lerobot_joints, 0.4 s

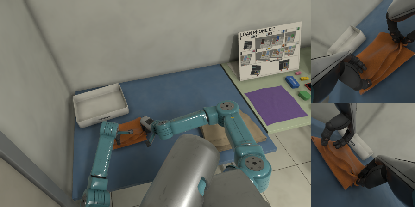R joints 89 36 -93 108 23 -69 83, 611 -111 836, 27 2 -96, 96 7 27, 0, tips 16 36 125, 21 53 126, 5 49 126. L joints 68 3 -42 75 25 -88 27, 637 37 835, -12 3 -99, -96 23 12, 32, tips 15 -23 124, 21 -70 126, 4 -70 125. Torso joints 204. Base. Camera -5 146 1781, 59 -32 -75, -53 -85 -6
{"right_j1.pos": 88.7, "right_j2.pos": 35.6, "right_j3.pos": -92.7, "right_j4.pos": 107.7, "right_j5.pos": 23.0, "right_j6.pos": -69.4, "right_j7.pos": 82.7, "right_grip.pos": 0, "right_thumb_x.pos": 15.6, "right_thumb_y.pos": 36.1, "right_thumb_z.pos": 125.3, "right_index_x.pos": 21.0, "right_index_y.pos": 52.8, "right_index_z.pos": 126.2, "right_middle_x.pos": 5.2, "right_middle_y.pos": 49.5, "right_middle_z.pos": 126.2, "left_j1.pos": 68.1, "left_j2.pos": 3.5, "left_j3.pos": -42.1, "left_j4.pos": 74.5, "left_j5.pos": 24.9, "left_j6.pos": -87.8, "left_j7.pos": 27.2, "left_grip.pos": 33, "left_thumb_x.pos": 14.9, "left_thumb_y.pos": -23.3, "left_thumb_z.pos": 124.1, "left_index_x.pos": 21.3, "left_index_y.pos": -70.1, "left_index_z.pos": 125.6, "left_middle_x.pos": 3.7, "left_middle_y.pos": -70.2, "left_middle_z.pos": 125.4, "t1.pos": 203.9, "forward.pos": 0.0, "left.pos": 0.0, "turn_left.pos": 0.0}

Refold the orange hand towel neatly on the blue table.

{"right_j1.pos": 88.7, "right_j2.pos": 35.6, "right_j3.pos": -92.7, "right_j4.pos": 107.7, "right_j5.pos": 23.0, "right_j6.pos": -69.3, "right_j7.pos": 82.7, "right_grip.pos": 0, "right_thumb_x.pos": 16.9, "right_thumb_y.pos": 55.8, "right_thumb_z.pos": 118.2, "right_index_x.pos": 19.7, "right_index_y.pos": 39.0, "right_index_z.pos": 120.7, "right_middle_x.pos": 4.9, "right_middle_y.pos": 42.3, "right_middle_z.pos": 122.3, "left_j1.pos": 67.8, "left_j2.pos": 3.7, "left_j3.pos": -42.2, "left_j4.pos": 74.5, "left_j5.pos": 24.3, "left_j6.pos": -86.5, "left_j7.pos": 27.1, "left_grip.pos": 18, "left_thumb_x.pos": 15.0, "left_thumb_y.pos": -29.9, "left_thumb_z.pos": 124.1, "left_index_x.pos": 21.3, "left_index_y.pos": -60.0, "left_index_z.pos": 125.7, "left_middle_x.pos": 3.7, "left_middle_y.pos": -61.7, "left_middle_z.pos": 125.4, "t1.pos": 203.9, "forward.pos": 0.0, "left.pos": 0.0, "turn_left.pos": 0.0}
